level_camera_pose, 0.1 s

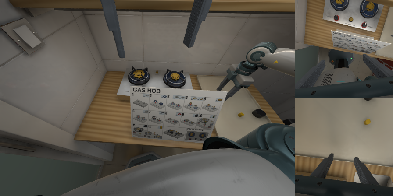R 458 470 384, 0 100 0, -8 0 -100, 70. L 18 89 197, 1 100 0, 96 -1 27, 128. Base. Camera 584, 0 80 60, 100 0 0
R614617346500600500492500400070 L505522299501600500596499527128 B500500500

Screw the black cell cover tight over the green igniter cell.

R632621341500600500503499400070
